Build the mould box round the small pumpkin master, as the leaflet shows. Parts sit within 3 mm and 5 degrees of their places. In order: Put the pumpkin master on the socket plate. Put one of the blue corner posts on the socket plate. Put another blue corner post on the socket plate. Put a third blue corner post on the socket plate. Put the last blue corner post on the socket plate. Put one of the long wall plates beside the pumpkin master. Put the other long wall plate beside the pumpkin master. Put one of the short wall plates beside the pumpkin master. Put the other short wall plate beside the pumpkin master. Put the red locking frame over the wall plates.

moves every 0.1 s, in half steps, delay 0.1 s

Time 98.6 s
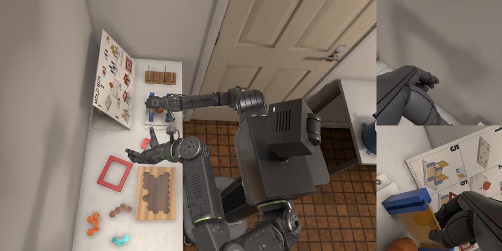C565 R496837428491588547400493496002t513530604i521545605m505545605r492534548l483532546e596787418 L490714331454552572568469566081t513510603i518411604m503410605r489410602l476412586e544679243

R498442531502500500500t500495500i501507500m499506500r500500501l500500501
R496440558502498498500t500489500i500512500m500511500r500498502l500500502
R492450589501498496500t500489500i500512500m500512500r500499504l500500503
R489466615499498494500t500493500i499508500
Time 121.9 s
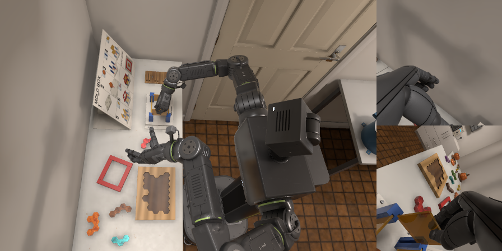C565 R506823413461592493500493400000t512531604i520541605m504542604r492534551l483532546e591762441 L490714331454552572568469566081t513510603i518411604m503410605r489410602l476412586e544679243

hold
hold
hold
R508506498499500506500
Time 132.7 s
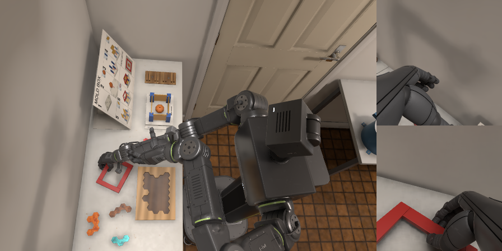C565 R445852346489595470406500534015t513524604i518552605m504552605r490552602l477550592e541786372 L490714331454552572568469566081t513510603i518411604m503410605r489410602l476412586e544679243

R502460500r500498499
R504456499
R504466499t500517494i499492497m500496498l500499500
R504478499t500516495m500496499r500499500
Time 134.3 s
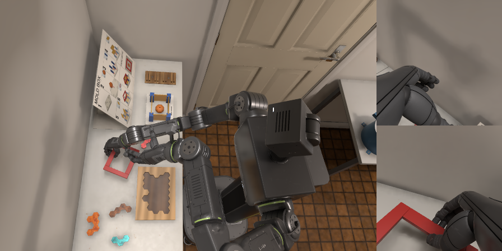C565 R454837361491594468404500527015t513524604i518551605m504551605r490551602l476550592e552791389 L490714331454552572568469566081t513510603i518411604m503410605r489410602l476412586e544679243

R575440619498480500500t500519494i500491497m500496498l500499500
R578444621498480500500
R579450625498480500500t500518494i499492497
R579458627496480501500m500496499l501498500
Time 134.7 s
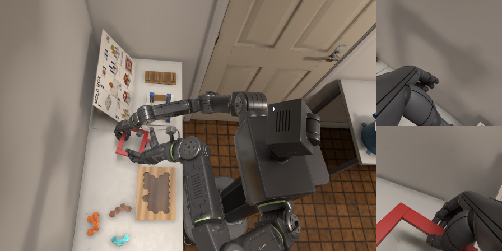C565 R465828380493594467402499518015t512523605i518551605m504551605r490551602l476550592e563788409 L490714331454552572568469566081t513510603i518411604m503410605r489410602l476412586e544679243

R579464629496480501500t501519494
R579472629498480500500t501520493i500491497r500498499
R579480629498482500500t501521493i500490497m500495498l500498499
R580486631498482500500
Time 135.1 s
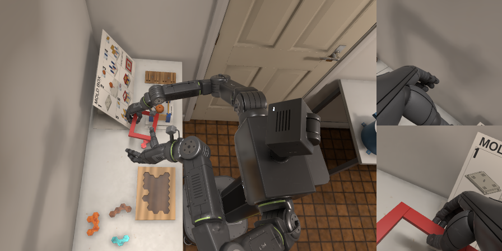C565 R477824400496594465400499507015t513524604i517551605m503551605r490551602l477549592e574779427 L490714331454552572568469566081t513510603i518411604m503410605r489410602l476412586e544679243

R579492629498482500500
R574496622498482500500t500519494r500499500
R566502611498484502500
R553510589500488502500t500518494i500491497m500496498
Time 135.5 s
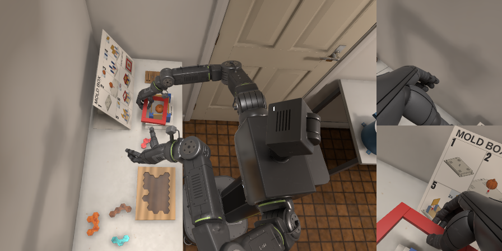C565 R489823419500593464400499497015t513524605i518551605m503551605r489551602l476548591e584767438 L490714331454552572568469566081t513510603i518411604m503410605r489410602l476412586e544679243

R540518567500492500500t500517495m500496499
R526516540i500492498m500497499
hold
R507504507t500516495
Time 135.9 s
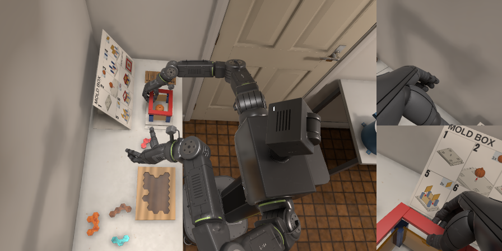C565 R495825430501593463400498493015t513523605i518551605m503551605r489551602l476548591e588766439 L490714331454552572568469566081t513510603i518411604m503410605r489410602l476412586e544679243

Rt499515495i499493498l501500500
Rt499514496
Ri499494498m501498499
hold
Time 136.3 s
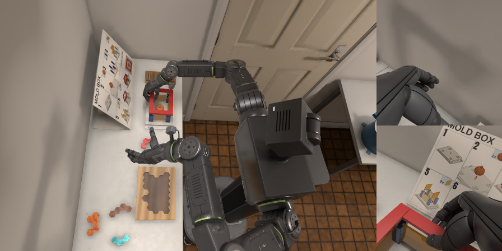C565 R495826430501593463400498493015t512523605i517551606m503551605r489551602l477549592e589766439 L490714331454552572568469566081t513510603i518411604m503410605r489410602l476412586e544679243

R504504499498498500500
R504510497494496501500t500516495i500493498m500497499l499500500
R504514497
R503512495495498503500
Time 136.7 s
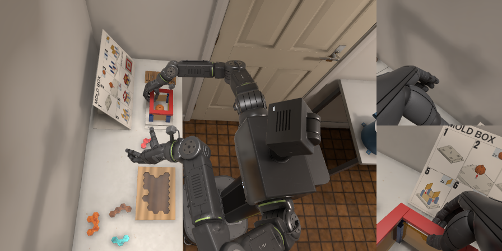C565 R495827430501592462400498492016t512523605i517551606m504551605r489551602l476549592e588767438 L490714331454552572568469566081t513510603i518411604m503410605r489410602l476412586e544679243

R502508491496500503500t500517495l501498500
R503504485
R503502483505500503500
R503504485513500503500i500492497
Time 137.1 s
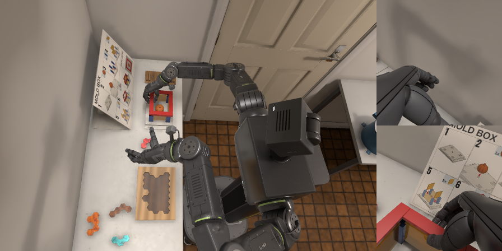C565 R495829429500592460400497491015t512523605i517552606m504552605r489551602l476549592e588769437 L490714331454552572568469566081t513510603i518411604m503410605r489410602l476412586e544679243

R498504490515500501500
R491502498512500500500
R490502500507500496500
R492504502507502493500t501518494m500496499l500498499
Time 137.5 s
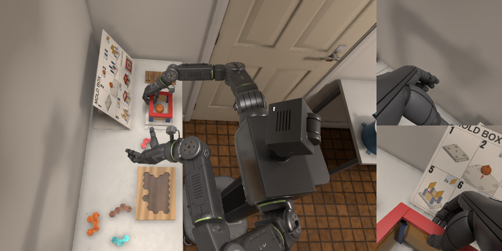C565 R495830428500594466400496491015t512523605i518551605m504552605r489551602l476549592e588768437 L490714331454552572568469566081t513510603i518411604m503410605r489410602l476412586e544679243

R496504503r501498499
R499500506t501519494
R501500506502500498500
R503500504499500496500t500518494r500499500
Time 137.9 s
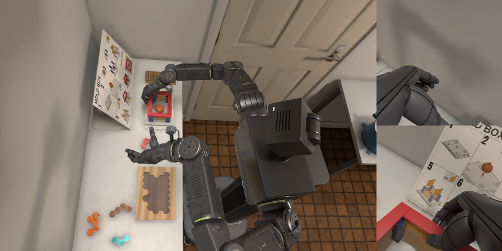C565 R494831429502595468400500492015t513523605i518551605m503551605r490550602l476548591e586768438 L490714331454552572568469566081t513510603i518411604m503410605r489410602l476412586e544679243

R502502500497500495500
R502504500494500493500t499517495m500497499
R502504498494500493500
R505504495
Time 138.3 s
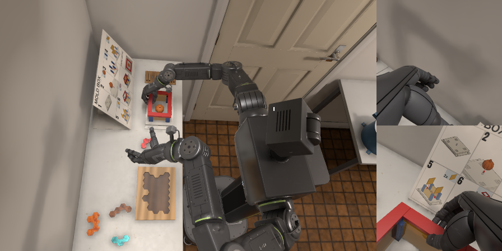C565 R494831429505594467400502492015t513523605i518551605m503551605r490551602l476548591e585768438 L490714331454552572568469566081t513510603i518411604m503410605r489410602l476412586e544679243

Rt500516495
R505500495500500498500t500515495i500493498
R504498497
hold
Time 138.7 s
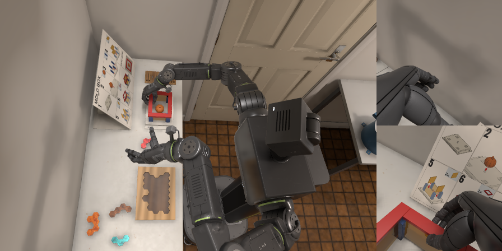C565 R494832429507594465400504492015t513523605i518551605m503551605r490551602l476548591e584768437 L490714331454552572568469566081t513510603i518411604m503410605r489410602l476412586e544679243

Rt500517495
hold
Rt500514496i499494498m500498499
R502500498t500504499i500498500m500499500r500499500l500499500
R504502497t500499500i500501500m500501500r500501500l500501500
Rt500499500r500502500l500502500
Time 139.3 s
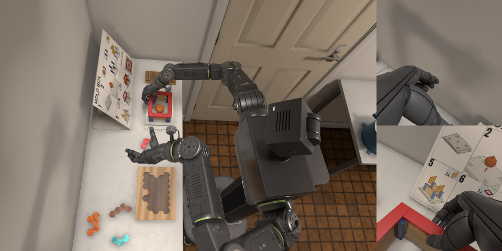C565 R494832429507594466400504492017t513522605i518552606m503552606r490551602l476548592e584768437 L490714331454552572568469566081t513510603i518411604m503410605r489410602l476412586e544679243

Rt500499500i500502500m500502500r500503500l500502500
Rt500498500i500502500m500503500r500503500l500503500
R502498500t500495500i500506500m500507500r500507500l500507500
R502494500t500491500i500511500m500512500r500512500l499515500
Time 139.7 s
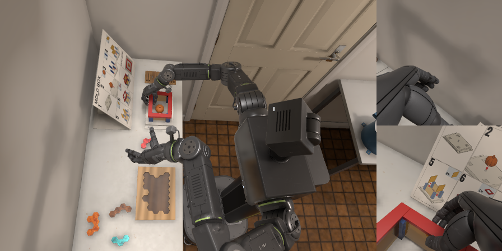C565 R494833429507594466400504492021t513520605i518554606m503554606r490554602l476551592e584768437 L490714331454552572568469566081t513510603i518411604m503410605r489410602l476412586e544679243

R502488500t500489500i500513500m500512500l500517500
R507474503t500493500m500509500r500510500l500511500
R514458507l501505500
R526440517l501503500
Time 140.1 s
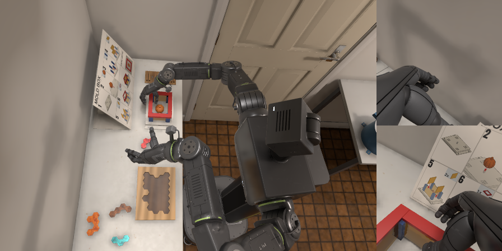C565 R494831429507594466400504492045t513510605i518568606m503568606r490567602l476568592e584768438 L490714331454552572568469566081t513510603i518411604m503410605r489410602l476412586e544679243

R536428525
R548416535
R555410540
R555412540
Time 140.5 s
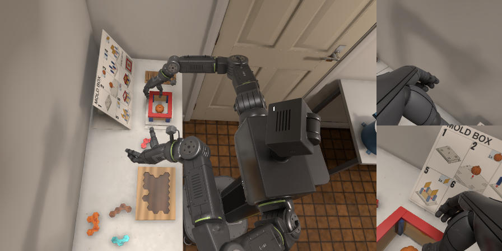C565 R499820434506594466400504492046t513510605i518568606m503569606r490569602l477571592e590762441 L490714331454552572568469566081t513510603i518411604m503410605r489410602l476412586e544679243

R553420538
R545432532
R538444527
R526462517
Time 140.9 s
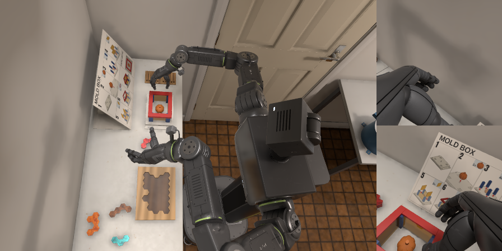C565 R507808440506594466400504492046t513510605i518568606m503569606r490569602l477571592e598757443 L490714331454552572568469566081t513510603i518411604m503410605r489410602l476412586e544679243

hold
hold
hold
R502498500
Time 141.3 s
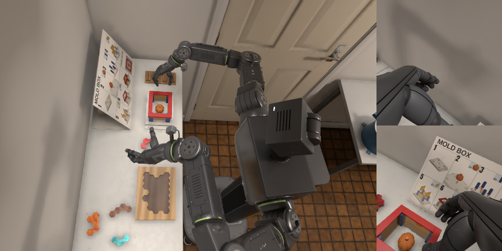C565 R509805441507594465400504492046t513510605i518568606m503569606r490569602l477571592e601756443 L490714331454552572568469566081t513510603i518411604m503410605r489410602l476412586e544679243

hold
hold
hold
hold
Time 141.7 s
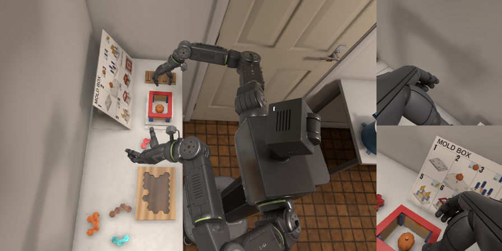C565 R509805442507594465400504492046t513510605i518568606m503569606r490569602l477571592e601756443 L490714331454552572568469566081t513510603i518411604m503410605r489410602l476412586e544679243

hold
hold
hold
hold
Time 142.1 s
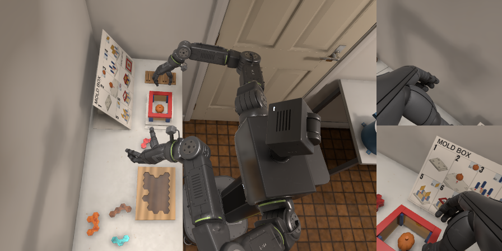C565 R509805442507594465400504492046t513510605i518568606m503569606r490569602l477571592e601756443 L490714331454552572568469566081t513510603i518411604m503410605r489410602l476412586e544679243

done
